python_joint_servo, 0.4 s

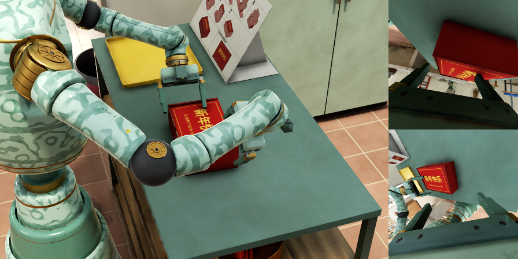R joints 63 56 -60 84 141 -101 53, 472 -271 225, -13 59 -80, -4 -81 -59, 109. L joints 40 32 -55 85 113 -72 132, 439 61 96, -8 -77 -64, 100 -8 -3, 108. Torso joints 387. Base. Camera 42 -1409 1228, 22 75 -63, 96 -29 -2
right.servo_j([1.100, 0.971, -1.050, 1.471, 2.453, -1.768, 0.931])
right.gripper.move(0.109)
left.servo_j([0.700, 0.567, -0.955, 1.490, 1.975, -1.249, 2.298])
left.gripper.move(0.108)
torso.move(0.387)
base.move(0.000, 0.000, 0.000)

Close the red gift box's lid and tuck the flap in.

right.servo_j([1.100, 0.970, -1.050, 1.469, 2.453, -1.768, 0.930])
left.servo_j([0.818, 0.701, -0.951, 1.619, 2.056, -1.358, 2.422])
